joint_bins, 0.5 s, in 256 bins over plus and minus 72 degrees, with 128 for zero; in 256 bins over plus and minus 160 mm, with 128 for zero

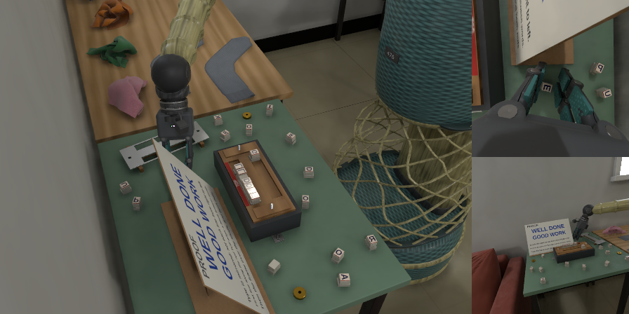R joints 96 21 82 83 101 60 -12, 857 125 58, 13 41 -90, 95 -30 0, 26. Torso joints 477. Camera 973 863 822, -24 -67 -70, -94 35 -2

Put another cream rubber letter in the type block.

127 128 127 127 127 127 128 59 128
